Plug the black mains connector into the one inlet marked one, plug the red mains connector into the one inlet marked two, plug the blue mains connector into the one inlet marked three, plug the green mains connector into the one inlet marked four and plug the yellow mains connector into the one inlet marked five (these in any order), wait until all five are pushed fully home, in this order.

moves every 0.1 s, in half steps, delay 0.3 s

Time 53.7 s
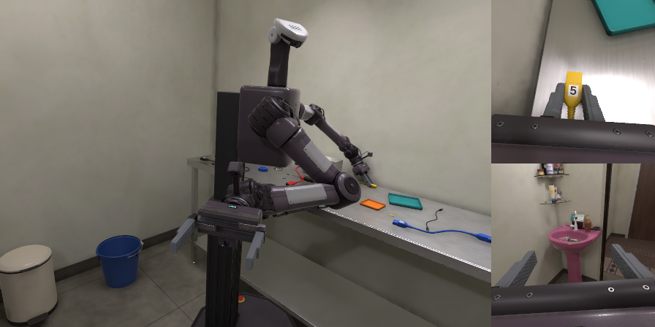C515 R489556345477507403403498523110e571563446 L683617629548575454431499428025e587523630

hold
hold
hold
L497498497
L491496492
L487494487502500499521
L490494491
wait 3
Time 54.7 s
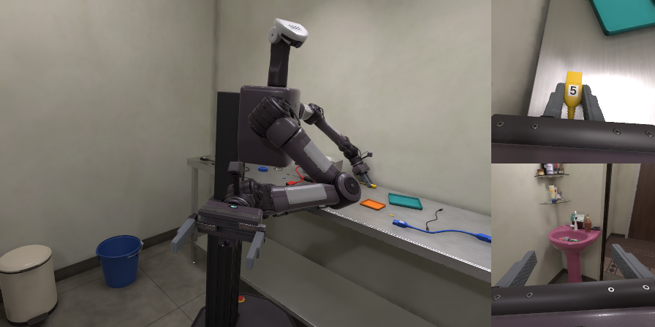C515 R489556345477507403403498523110e571563446 L681617627548575454431500428025e585522632

hold
L497492500500500500504
L501476494
L505460491
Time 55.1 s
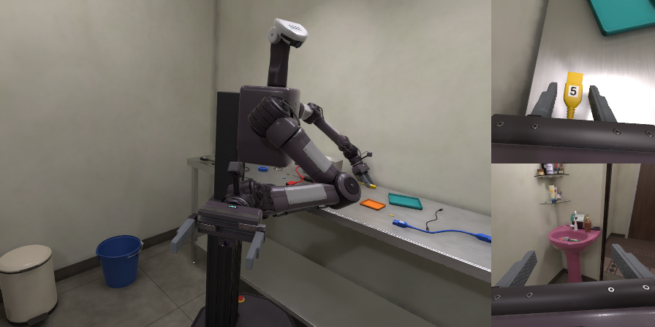C515 R489556345477507403403498523110e571563446 L681617627548575454431500428046e585522632

L505456491
L504464492
L502478493
L500490497500500500503
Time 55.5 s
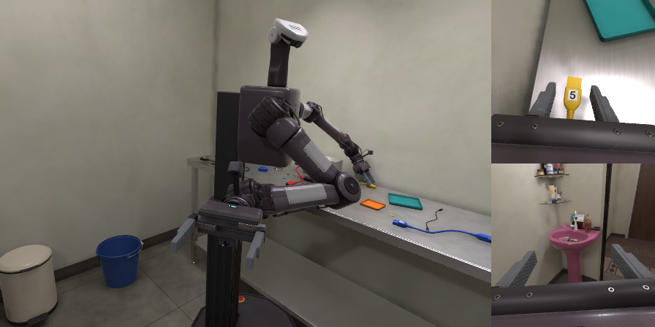C515 R489556345477507403403498523110e571563446 L682612626548575454431500428050e583519633

hold
hold
hold
hold
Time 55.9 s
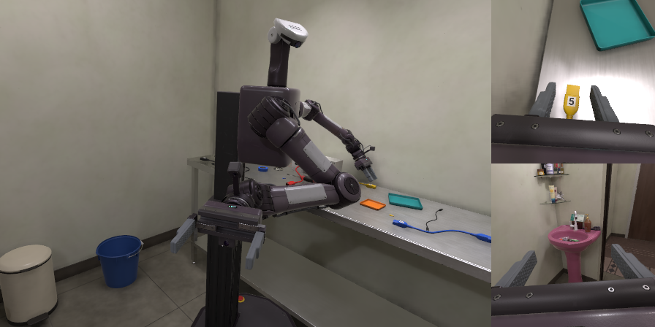C515 R489556345477507403403498523110e571563446 L683608625548575454431500427050e583518633

hold
hold
L504514492500506500489
L508528485500510500500
L510532484500508500500
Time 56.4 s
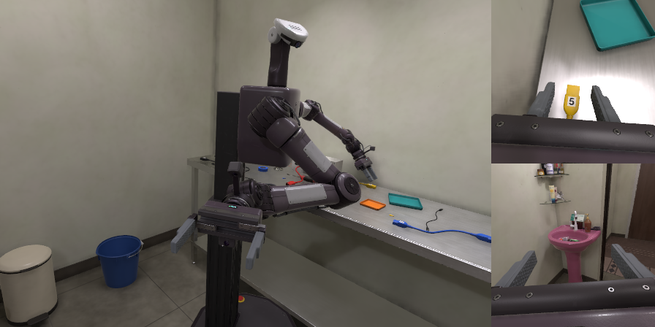C515 R489556345477507403403498523110e571563446 L683608625548575454431500428053e583518633

L508528485
L505524488
L505518491
L502508493
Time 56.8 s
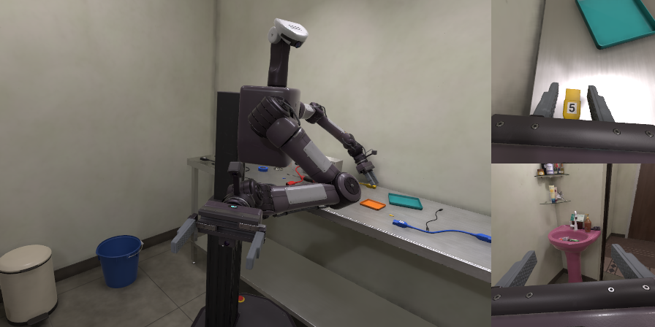C515 R489556344477507403403498523110e571563447 L686615622545575451427500431042e589522629

hold
L499498498
L497498500500500500460
L497498500500500500460
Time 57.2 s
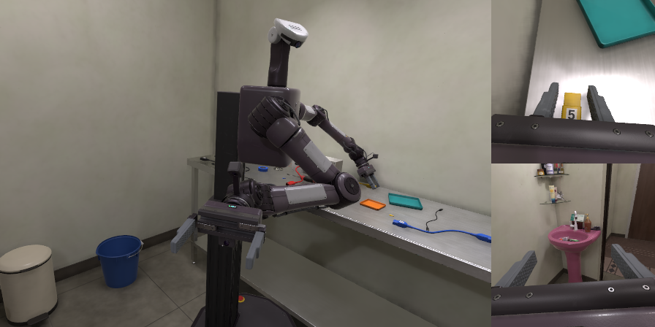C515 R489556345477507403403498523110e571563446 L687618621546575451427500431042e590524627

L497496500500500500460
L497496497500500500464
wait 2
L497494500
L497478500
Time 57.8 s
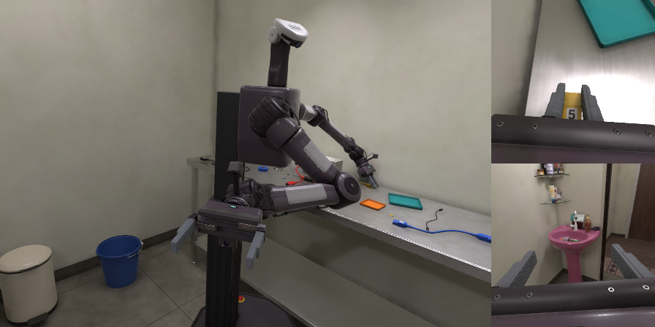C515 R489556345477507403403498523110e571563446 L687618621545575451427499431022e590524627

L497460500
L497456497
L497462497
L497478500
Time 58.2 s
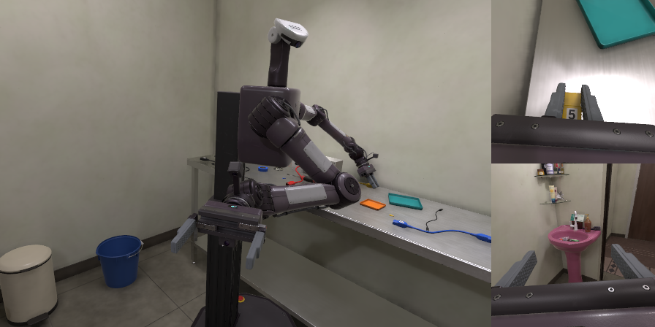C515 R489556345477507403403498523110e571563446 L687615621546575451427500431022e589522629

hold
hold
hold
R499482498491500502500 L495478494498498501500
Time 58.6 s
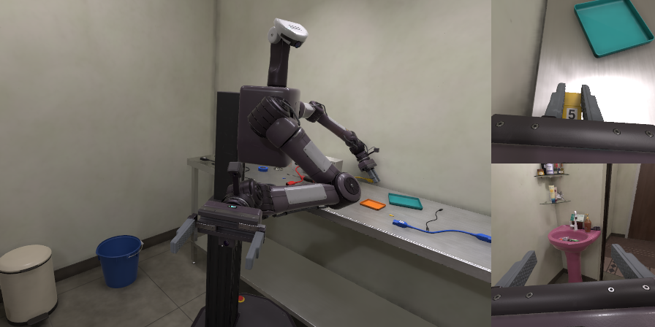C515 R489556344477507403403498523110e571563446 L687609621546575451427500431022e588519630

R503460497481500505495 L493456488495496504500
R505432496468502511500 L490436482494496505500
R507410496459502516492 L489422478491496508500
R512398498453502518500 L488412476489494509500
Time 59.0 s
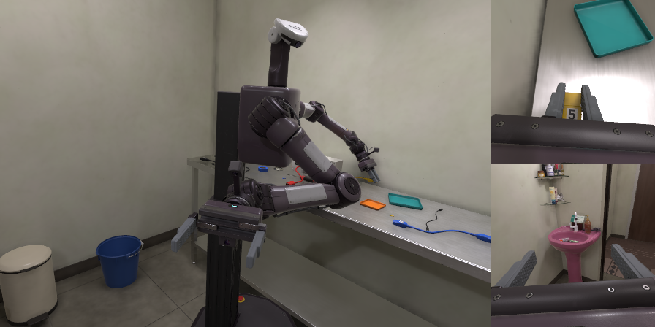C515 R489553345477502403403497523110e571563447 L686606620545574451428498430022e586517631

R514394501450502518489 L486412477488494510500
R521400506447502518500 L488412476488494510500
R529410513447502518496e497500490 L488412476491496510500
R540424526448504519500e500500497 L487412475491496510500
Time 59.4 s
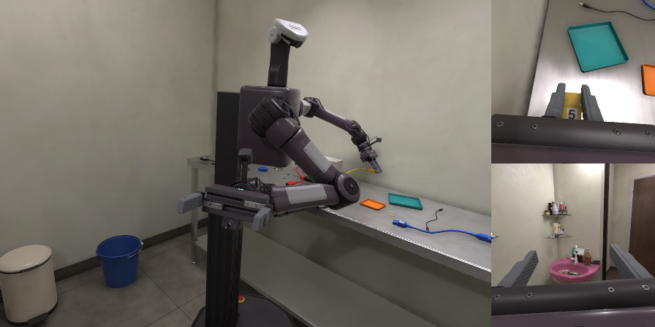C515 R492533344477469408404494526099e570564446 L684590616544573448432490428022e580513635

R549438537448504519497e498506507 L487412472488494510500
R554458543448506519500e490514513 L488416463488492510500
R554472546448510519497e483518511 L486422452486492511500
R557486549448510519500 L484432437482490515500
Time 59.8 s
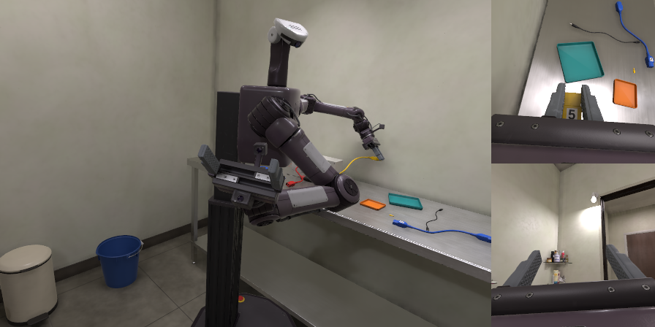C515 R500514349482433428406491532092e570565445 L682571611541572444436479426022e577510636

R562496553450512518496 L484444428477488522500
R568504560450512518500 L485460419475486523500
R575510565448512519497e433554519 L487472412474486522500
R579516570448512519500e395572527 L487480412473486520500
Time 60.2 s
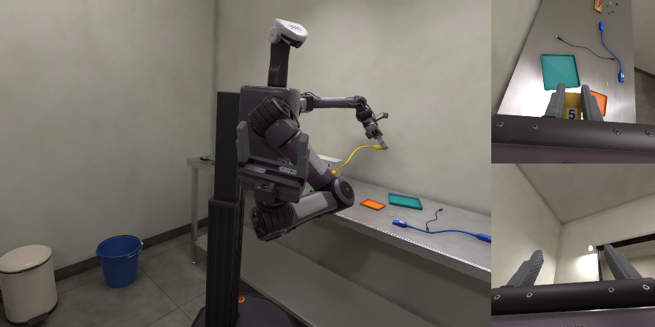C515 R513509360490409460409492542085e565570448 L680555600538568438444463425022e577509636

R581522573448512519497e360576525 L486484411474486522500
R584528576450512521500e338562502 L487486409475486520500
R585528575450512521496e320540470 L487486407475486520500
R585528575451512520500e302512441 L486488408474486522500
